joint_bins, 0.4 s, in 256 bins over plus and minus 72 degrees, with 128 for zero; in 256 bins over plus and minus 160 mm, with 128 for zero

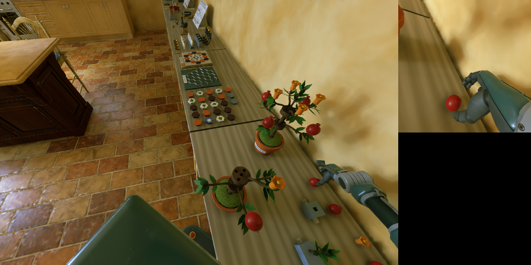R joints 57 43 -85 59 48 -32 48, 665 -317 894, 0 1 -100, 99 -15 0, 66, tips 15 6 124, 24 87 125, 7 87 125, -10 41 66, -22 39 60. Torso joints 882. Base. Camera 117 37 1596, 50 34 -79, 56 -83 0

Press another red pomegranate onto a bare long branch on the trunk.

124 126 128 125 125 132 130 176 128 128 128 128 128 128 128 128 128 128 128 128 128 128 128 128 128 128 128
